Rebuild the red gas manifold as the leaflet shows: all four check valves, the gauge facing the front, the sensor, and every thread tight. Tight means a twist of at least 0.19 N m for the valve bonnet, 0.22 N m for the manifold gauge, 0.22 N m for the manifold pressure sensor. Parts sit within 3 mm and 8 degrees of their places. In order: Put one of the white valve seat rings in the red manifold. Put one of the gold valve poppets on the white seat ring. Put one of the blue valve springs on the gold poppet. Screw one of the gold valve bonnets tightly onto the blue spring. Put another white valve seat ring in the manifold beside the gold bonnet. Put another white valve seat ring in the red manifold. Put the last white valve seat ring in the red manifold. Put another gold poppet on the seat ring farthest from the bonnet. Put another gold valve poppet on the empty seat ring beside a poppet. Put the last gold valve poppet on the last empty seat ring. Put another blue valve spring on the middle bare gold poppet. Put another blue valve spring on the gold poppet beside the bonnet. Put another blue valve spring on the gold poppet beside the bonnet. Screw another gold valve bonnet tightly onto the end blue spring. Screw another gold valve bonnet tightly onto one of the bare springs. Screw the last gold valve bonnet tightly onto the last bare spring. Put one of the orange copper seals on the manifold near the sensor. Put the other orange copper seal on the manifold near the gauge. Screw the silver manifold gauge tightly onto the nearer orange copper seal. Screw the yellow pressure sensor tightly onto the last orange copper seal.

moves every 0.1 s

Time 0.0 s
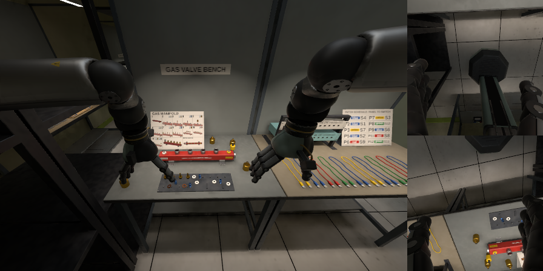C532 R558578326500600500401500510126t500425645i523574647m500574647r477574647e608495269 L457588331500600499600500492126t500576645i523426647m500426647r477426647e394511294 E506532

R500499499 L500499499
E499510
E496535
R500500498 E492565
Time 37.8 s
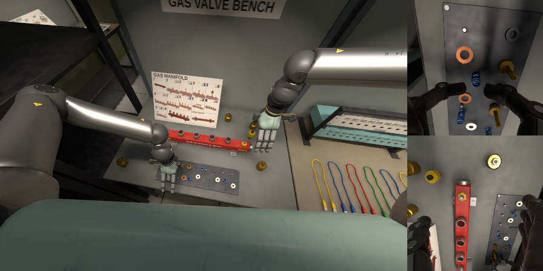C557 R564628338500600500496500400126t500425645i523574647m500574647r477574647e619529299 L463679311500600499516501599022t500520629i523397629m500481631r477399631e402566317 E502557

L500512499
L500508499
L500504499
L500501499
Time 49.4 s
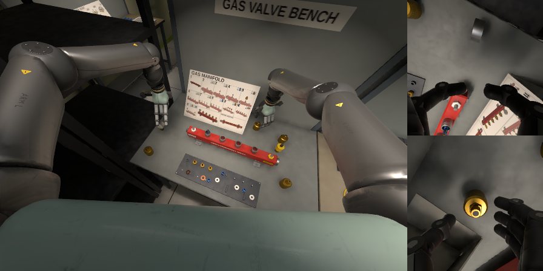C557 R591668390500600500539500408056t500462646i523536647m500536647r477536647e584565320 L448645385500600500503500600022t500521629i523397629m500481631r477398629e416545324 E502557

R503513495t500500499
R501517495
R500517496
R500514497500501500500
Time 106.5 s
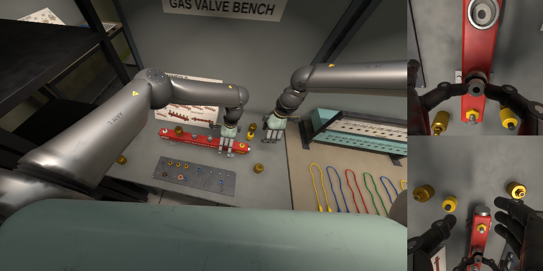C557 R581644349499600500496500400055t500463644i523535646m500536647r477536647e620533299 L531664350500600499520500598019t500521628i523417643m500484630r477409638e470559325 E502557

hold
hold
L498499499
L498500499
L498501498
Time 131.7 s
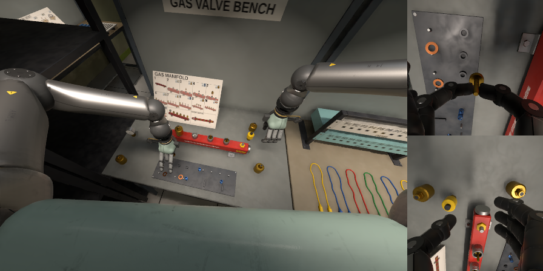C557 R581643349500600500496500400055t500463644i523535646m500536647r477536647e621533299 L463663333501600500520500598004t500513629i523409638m500491631r477409638e402554319 E502557

L543472542i500505503r500503502e545483521
L546480545
L545485544
L538491536
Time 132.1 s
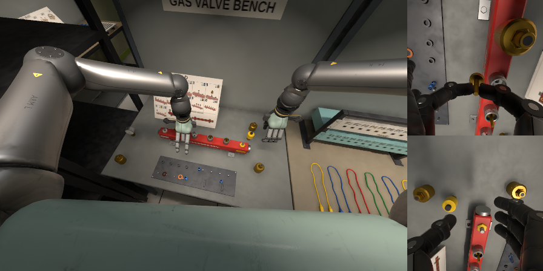C557 R581643349499600500496500400055t500463644i523535646m500536647r477536647e620532298 L481653352500600499520501598004t500513629i523413640m500491631r477412640e421548326 E502557

L529495528
L515498514
L504499504
hold
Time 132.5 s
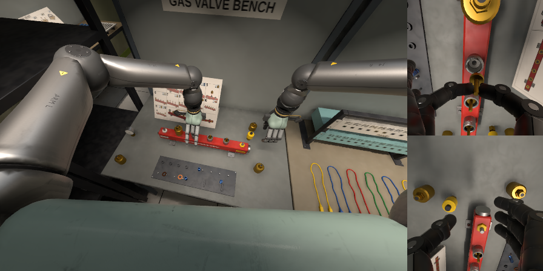C557 R581643349499600500496500400055t500463644i523535646m500536647r477536647e620532298 L490652360500600499520501598004t500513629i523413640m500491631r477412640e432548328 E502557

hold
hold
L499499499
L498500498
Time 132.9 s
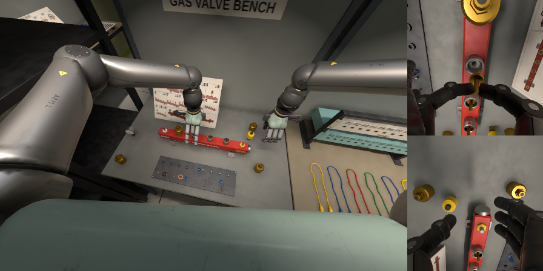C557 R581643349499600500496500400055t500463644i523535646m500536647r477536647e620532298 L490652360500600500520500598004t500513629i523413640m500491631r477412640e432548328 E502557

L494503497
L492507497
L493509497
L496509498
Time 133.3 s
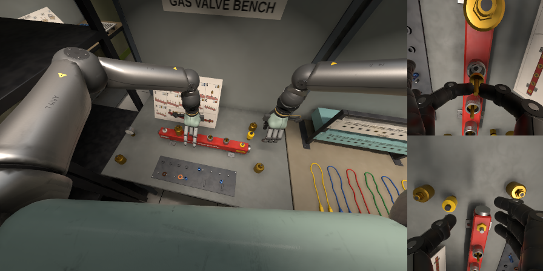C557 R581643349499600500496500400055t500463644i523535646m500536647r477536647e620532298 L488655359500600500520500598004t500513629i523413640m500491631r477412640e430550328 E502557

L498509499
L499509499
L500508498
L500507499
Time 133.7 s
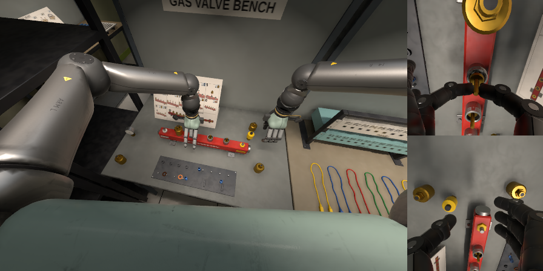C557 R581643349499600500496500400055t500463644i523535646m500536647r477536647e620532298 L487659359500600499520501598004t500513629i523413640m500491631r477412640e431552328 E502557

L499508499
L499507499
L499505499
L499502500
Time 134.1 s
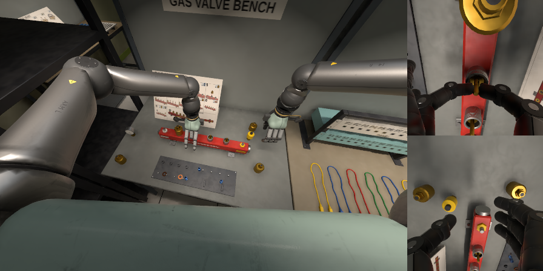C557 R581643349499600500496500400055t500463644i523535646m500536647r477536647e620532298 L487662359500600499520500598004t500513629i523413640m500491631r477412640e431554328 E502557

hold
hold
hold
Lt500499500m500502499
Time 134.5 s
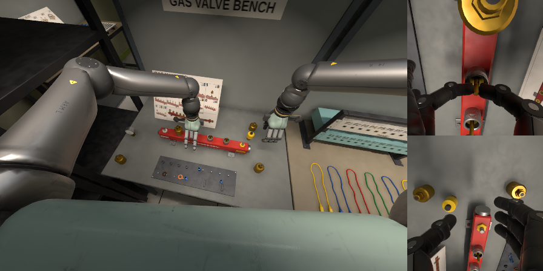C557 R581643349499600500496500400055t500463644i523535646m500536647r477536647e620532298 L487663359500600500520500598004t500513629i523413640m500491631r477412640e431554328 E502557

Lt500500501m500501500
Lt500501500m500499500
hold
Lt500501499m500499499
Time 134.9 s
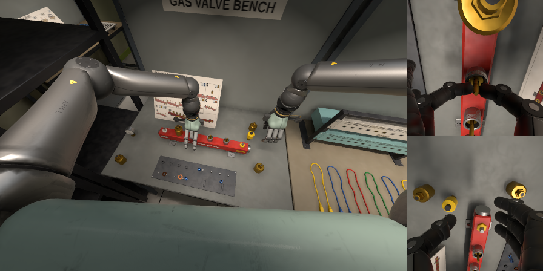C557 R581643349499600500496500400055t500463644i523535646m500536647r477536647e620532298 L487663359500600500520500598007t500514629i523413640m500490631r477412640e431554328 E502557

Lt500502499m500499499
L499497499t500506500i500499499m500494500r500499499
L499493499t500508500i500492495m500491500r500492495
L499486498t500506500i500489493r500489492
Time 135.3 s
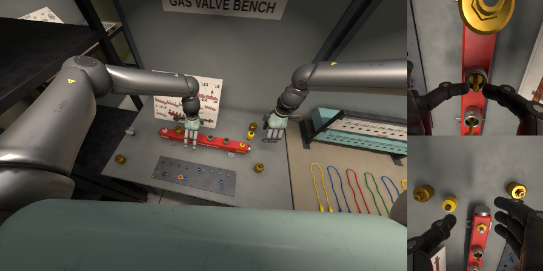C557 R581643349499600500496500400055t500463644i523535646m500536647r477536647e620532298 L487661359500600500520500598019t500520629i523409638m500484631r477407637e431554328 E502557

L499481496t500502500i500488492r500490492
L501478485500501500500i500492494r500496496
Re499501502 L503478471500503500500i500495496r500492493e494485499
L506489457500503500500r500492493
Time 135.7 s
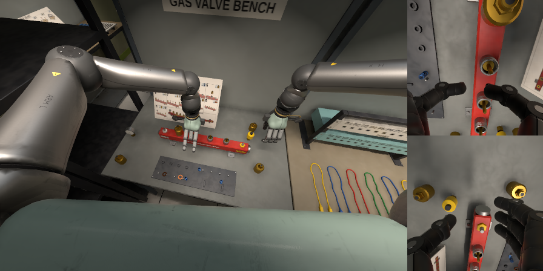C557 R581643349499600500496500400055t500463644i523535646m500536647r477536647e621533298 L489652351500600500523500597022t500521629i523399631m500481631r477402633e428549328 E502557

L507502447500504500500i500498498
L508515443499504500500r500497497
L508523447499504500500
L507532451499504500500i500498498r500498498
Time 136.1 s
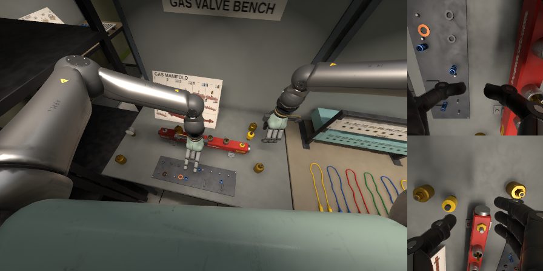C557 R581643349499600500496500400055t500463644i523535646m500536647r477536647e620533299 L493660328500600500529500596022t500521629i523399631m500481631r477400631e428553328 E502557

L506536458500504500500r500497497e515527500
L504534468500503500500e514525499
L503529478500502500500e510520499
L501516489
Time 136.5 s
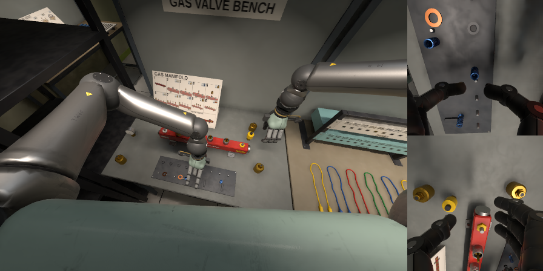C557 R581643349499600500496500400055t500463644i523535646m500536647r477536647e620533299 L495674316500600500533500595022t500521629i523399631m500481631r477400631e434564328 E502557

hold
L499499499500501499500
hold
L498499499500500500500
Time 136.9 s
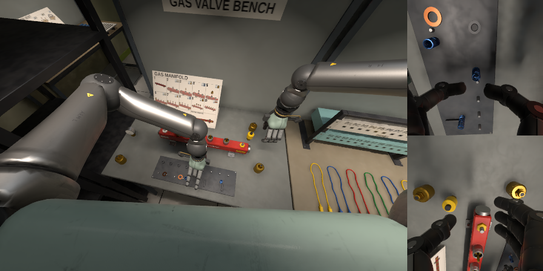C557 R581643349499600500496500400055t500463644i523535646m500536647r477536647e620533299 L495674316500600500533500594022t500521629i523399631m500481631r477400631e434565328 E502557

L499499499
hold
L499501499
L499507500
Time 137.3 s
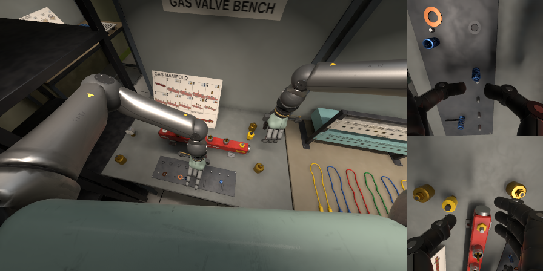C557 R581643349499600500496500400055t500463644i523535646m500536647r477536647e620533299 L495675316500600500533500594022t500521629i523399631m500481631r477400631e434565328 E502557

L498512500
L499515500
L499515499
L499512499
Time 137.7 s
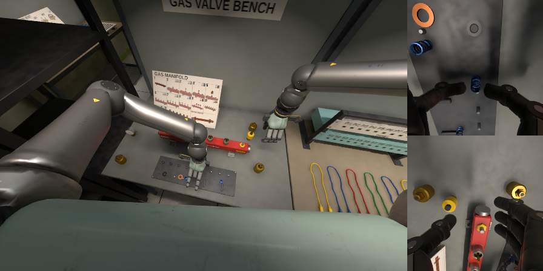C557 R581643349499600500496500400055t500463644i523535646m500536647r477536647e620533299 L495682316500600500533501594022t500521629i523399631m500481631r477400631e435569327 E502557

L499508499
L499504499
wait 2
L499499499
Lt500498500i500498498m500502500r500498498
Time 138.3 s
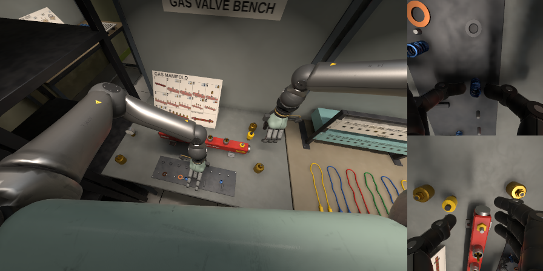C557 R581643349499600500496500400055t500463644i523535646m500536647r477536647e620533299 L495683316500600500533500594022t500521629i523399631m500481631r477400631e435570327 E502557

Lt500495500m500505500
Lm500505500
Lt500496500m500505500r500497497
Lt500497500m500506500
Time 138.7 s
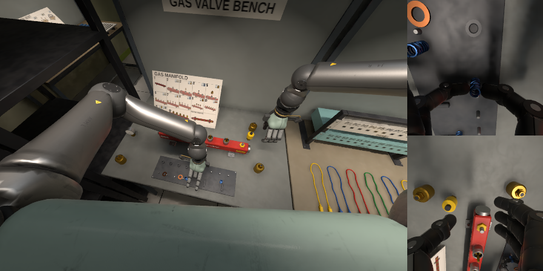C557 R581643349499600500496500400055t500463644i523535646m500536647r477536647e620533299 L495683316500600500533500594013t500516629i523400631m500486631r477401632e435570327 E502557

Lt500497500m500506500
Lt500501499i500498498m500502498
Lt500499498i500501500m500504497r500499499
Li500503502m500503497r500502501
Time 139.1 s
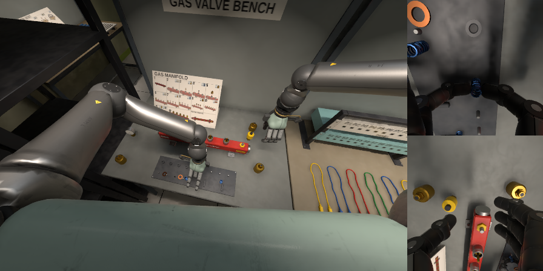C557 R581643349499600500496500400055t500463644i523535646m500536647r477536647e620533299 L495683316500600500533500594011t500516629i523402634m500488630r477402633e435570327 E502557

L499496499t500497498i500503502m500504498r500503502
L499490499t500497499i500501501r500502501
L500480501500499500500i500499499
L501471505i500499499r500498498
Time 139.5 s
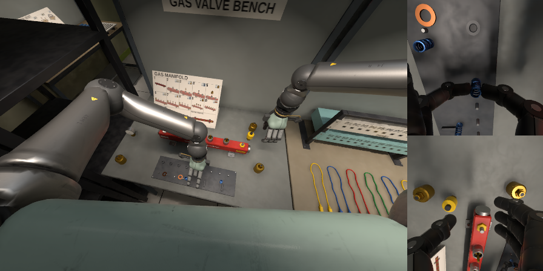C557 R581643349499600500496500400055t500463644i523535646m500536647r477536647e620533299 L495677317500600500532500595010t500516628i523407637m500488630r477409639e434568327 E502557

L505461516500497500500
L509455527500496500500i500503502
L514458539500496500500
L517466547500496500500e514476503
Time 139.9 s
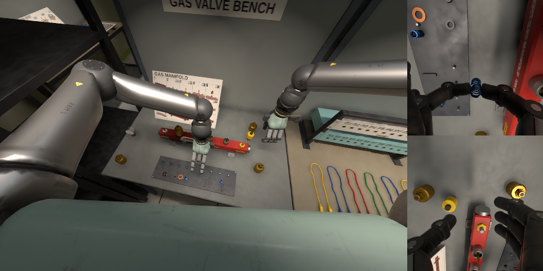C557 R581643349499600500496500400055t500463644i523535646m500536647r477536647e620533299 L500659331500600500527500596010t500516628i523409638m500488630r477411640e435556329 E502557

L519475551500496500500i500503502r500496497e522482503
L519482552500496500500e527487502
L517489545500497500500e528494501
L512494535501497500500
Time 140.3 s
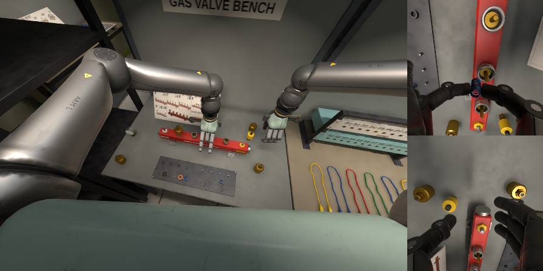C557 R581643349499600500496500400055t500463644i523535646m500536647r477536647e620533298 L508653352500600499522501598010t500516628i523411640m500488630r477411640e445550329 E502557

L505497519
hold
hold
hold
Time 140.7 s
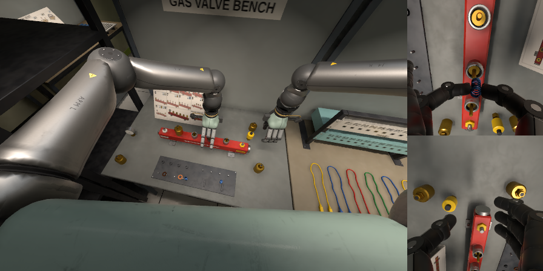C557 R581643349499600500496500400055t500463644i523535646m500536647r477536647e620533298 L509652356500600500520500598010t500516628i523411640m500488630r477411640e448550329 E502557

hold
hold
L500500498
hold
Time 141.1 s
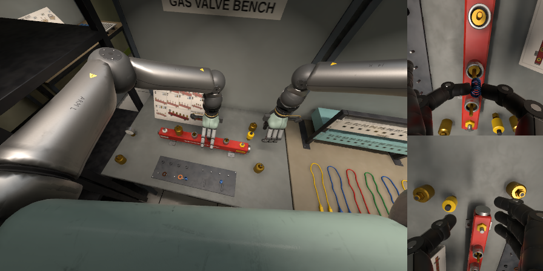C557 R581643349499600500496500400055t500463644i523535646m500536647r477536647e620533298 L509652356500600500520500598010t500516628i523411640m500488630r477411640e448550329 E502557

hold
hold
L499503497
L500506496
L500509497
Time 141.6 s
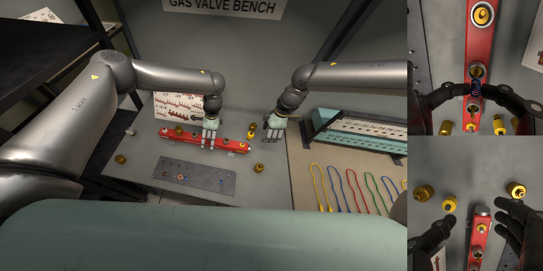C557 R581643349499600500496500400055t500463644i523535646m500536647r477536647e620533298 L509654355500600500520501598010t500516628i523411640m500488630r477411640e448551329 E502557

L499510499
L499510499
L499510499
L499511499
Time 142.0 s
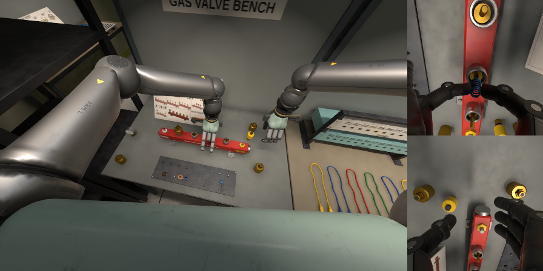C557 R581643349499600500496500400055t500463644i523535646m500536647r477536647e620533298 L509660355500600499520501598010t500516628i523411640m500488630r477411640e449554329 E502557

L499510499
L499507500
L499504500
hold
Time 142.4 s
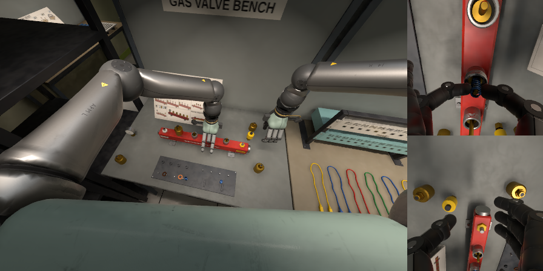C557 R581643349499600500496500400055t500463644i523535646m500536647r477536647e620533298 L509663355500600499520501598010t500516628i523411640m500488630r477411640e450556329 E502557

L498500499
hold
hold
L499499499
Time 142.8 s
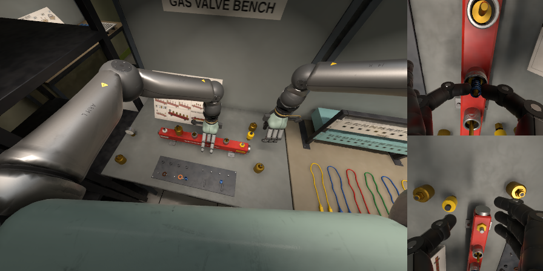C557 R581643349499600500496500400055t500463644i523535646m500536647r477536647e620533298 L509663355500600500520500598010t500516628i523411640m500488630r477411640e450556329 E502557

hold
L499498499
hold
hold
hold
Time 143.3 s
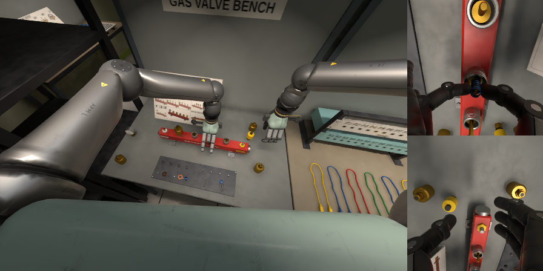C557 R581643349499600500496500400055t500463644i523535646m500536647r477536647e620533298 L509662355500600500520500598010t500516628i523411640m500488630r477411640e450556329 E502557

Lt500499500m500502499r500498499
Lt500500501m500501500r500499500
Lt500501500m500499500
hold
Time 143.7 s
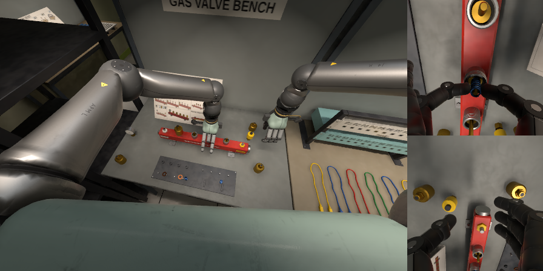C557 R581643349499600500496500400055t500463644i523535646m500536647r477536647e620533298 L509662355500600500520500598012t500517629i523411640m500487631r477411640e450556329 E502557

Lt500501499m500499499
L499498499t500502499m500499499
L499496499t500505500m500495500r500499499
L499494499m500496500
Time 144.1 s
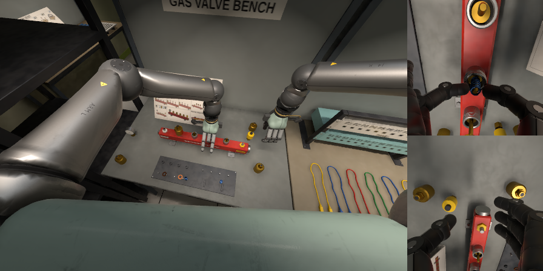C557 R581643349499600500496500400055t500463644i523535646m500536647r477536647e620533298 L509662355500600500520500598018t500519628i523411640m500484630r477413641e450556329 E502557

L498487498t500502500i500494495m500496500r500493495
L497482496i500490493m500498500r500488491
L491484486i500489492
L484490473i500492494r500494495
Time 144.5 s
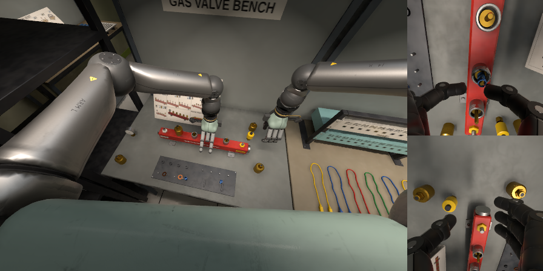C557 R581643349499600500496500400055t500463644i523535646m500536647r477536647e620533298 L507655351500600500520500598022t500521628i523401632m500481630r477405636e446552329 E502557

L475498461t500500501r500496497
L470503454i500498498r500496497
L469508451e469505497
L470512450499500500500i500498498r500496496e472507496
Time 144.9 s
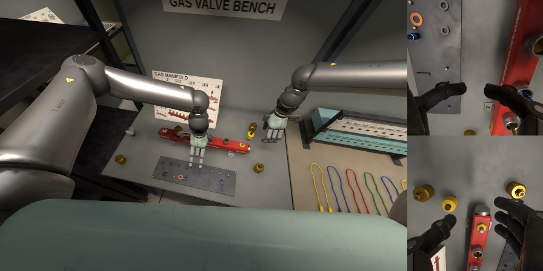C557 R581643349499600500496500400055t500463644i523535646m500536647r477536647e621533299 L495658332500600500520500598022t500521629i523400631m500481630r477402633e432553329 E502557

L471515453r500496496
L471518454
L473523455r500495495
L475525459
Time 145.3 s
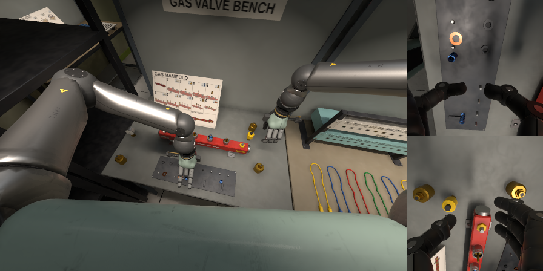C557 R581643349499600500496500400055t500463644i523535646m500536647r477536647e620533299 L483667312500600500521500598022t500521629i523399631m500481630r477403634e421560326 E502557

L479524467
L486521477
L493512487
hold
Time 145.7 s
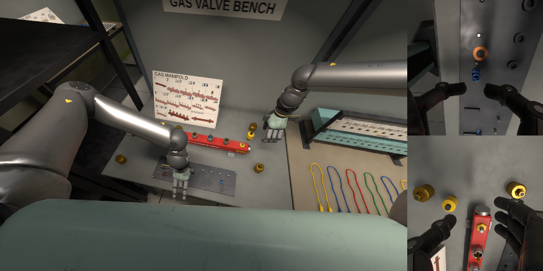C557 R581643349499600500496500400055t500463644i523535646m500536647r477536647e621533299 L478674304500600500521500598022t500521629i523399631m500481630r477402633e418567324 E502557

hold
hold
hold
L499507500
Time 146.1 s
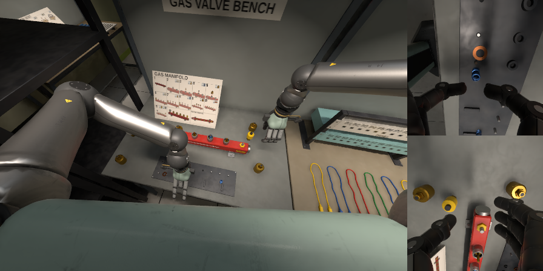C557 R581643349499600500496500400055t500463644i523535646m500536647r477536647e620533299 L478675304500600500521500598022t500521629i523399631m500481630r477402633e418567324 E502557

L498514500e501506499
L499516499
L499515499
L499512499
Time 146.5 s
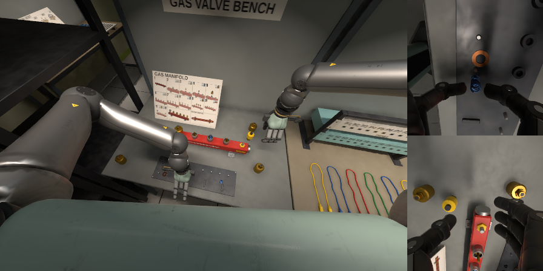C557 R581643349499600500496500400055t500463644i523535646m500536647r477536647e620533299 L478682304500600500521501598022t500521629i523399631m500481630r477402633e418571323 E502557

L500508499
L500504498
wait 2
Lt500498500i500498498m500502500
Lt500495500m500505500
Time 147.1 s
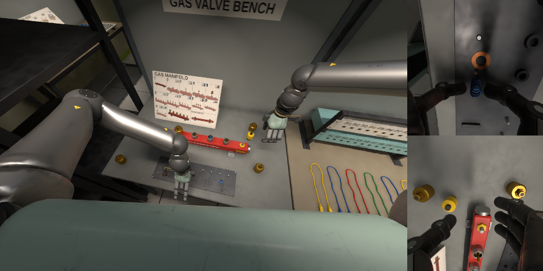C557 R581643349499600500496500400055t500463644i523535646m500536647r477536647e620533299 L478683304500600500521500598021t500520629i523399631m500482630r477402633e419573323 E502557

hold
Lt500496500m500505500
Lt500497500m500505500
Lt500501500m500501500
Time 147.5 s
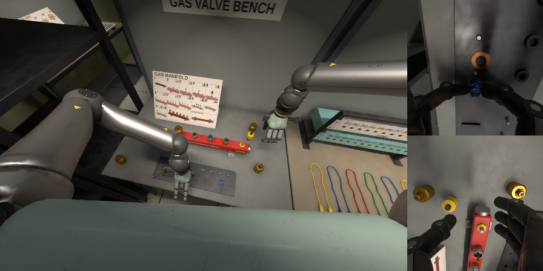C557 R581643349499600500496500400055t500463644i523535646m500536647r477536647e620533299 L478683304500600500521500598012t500516629i523400631m500487631r477402633e419573323 E502557

Lt500500498i500499499m500503498r500496497
Lt500499498i500502501r500499499
L499499499t500497498i500503503m500504498r500502501
L499496499t500497499i500503502r500504503
